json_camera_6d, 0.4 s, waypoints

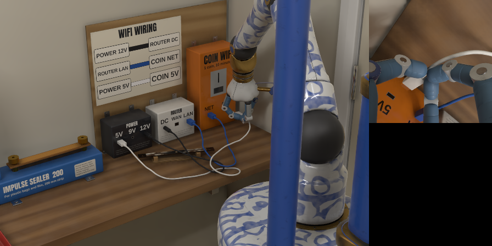R 173 -11 1814, 5 79 61, -67 48 -57, 3, tips 0 -13 133, 2 3 132, -9 6 133. Base. Camera 790, -2 -91 -41
{"arm": {"position": [0.173, -0.011, 1.814], "rotation": [0.743, 0.381, -0.550, -0.667, 0.484, -0.567], "gripper": 0.003, "thumb": [0.000, -0.013, 0.133], "index": [0.002, 0.003, 0.132], "middle": [-0.009, 0.006, 0.133]}, "base": [0.000, 0.000, 0.000]}

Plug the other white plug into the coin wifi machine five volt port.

{"arm": {"position": [0.160, -0.006, 1.842], "rotation": [0.735, 0.388, -0.556, -0.676, 0.490, -0.551], "gripper": 0.000, "thumb": [0.000, -0.006, 0.129], "index": [-0.004, -0.003, 0.126], "middle": [-0.002, 0.001, 0.126]}, "base": [0.000, 0.000, 0.000]}
